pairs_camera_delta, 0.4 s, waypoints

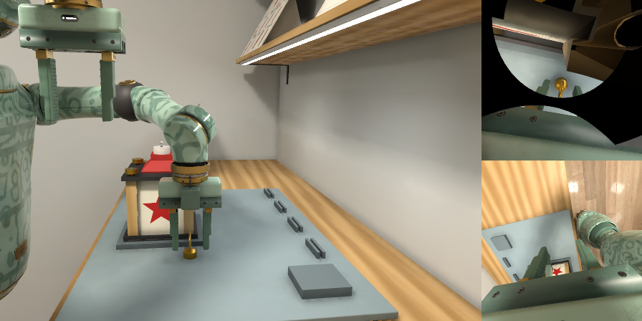R -201 -62 474, -2 98 18, -99 1 -16, 55. L -93 153 707, -2 98 18, 99 0 12, 45. Base. Camera 322, 2 -98 -18

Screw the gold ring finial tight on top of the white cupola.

R: position x=+0 y=+0 z=+0 | L: position x=-1 y=-1 z=+0 rotation rx=+0.1 ry=+0.1 rz=-0.4 grip=-45
